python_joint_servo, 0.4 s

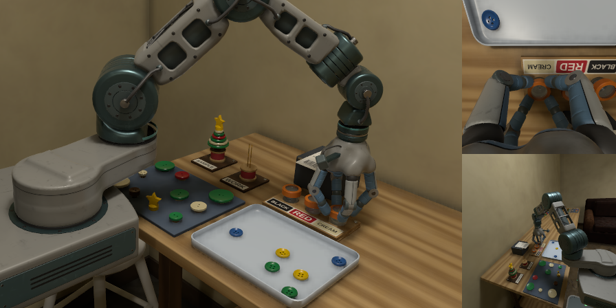R joints -13 52 37 94 1 48 -86, 554 -262 45, 1 0 -100, 69 73 1, 35, tips 0 -26 156, 27 0 157, 0 28 157, -27 0 157. Torso joints 567. Base. Camera -289 -740 560, 67 63 -40, 71 -70 6
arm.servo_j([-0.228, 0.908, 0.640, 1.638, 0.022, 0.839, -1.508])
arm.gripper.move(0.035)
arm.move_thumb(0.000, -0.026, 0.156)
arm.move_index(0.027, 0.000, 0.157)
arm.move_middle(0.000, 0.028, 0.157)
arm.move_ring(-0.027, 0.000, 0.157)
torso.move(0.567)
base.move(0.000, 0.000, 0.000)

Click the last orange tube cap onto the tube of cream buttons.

arm.servo_j([-0.223, 0.900, 0.670, 1.634, 0.031, 0.821, -1.511])
arm.gripper.move(0.020)
arm.move_thumb(0.000, 0.001, 0.141)
arm.move_index(-0.014, 0.000, 0.130)
arm.move_middle(0.000, -0.013, 0.131)
arm.move_ring(0.014, 0.000, 0.130)
torso.move(0.566)
base.move(0.000, 0.000, -0.001)
